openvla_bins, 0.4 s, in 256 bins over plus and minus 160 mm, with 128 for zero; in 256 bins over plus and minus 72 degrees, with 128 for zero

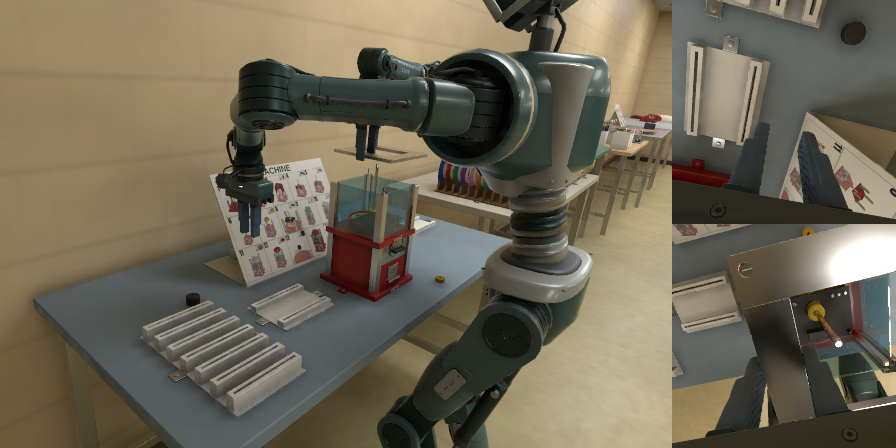R 72 -167 1050, -7 94 33, 64 -21 74, 33. L -197 13 997, -5 94 34, -77 -26 58, 26. Base. Camera 1255, 6 -94 -33

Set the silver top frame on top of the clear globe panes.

119 160 128 128 128 128 0 128 128 128 128 128 128 61 128 128 128
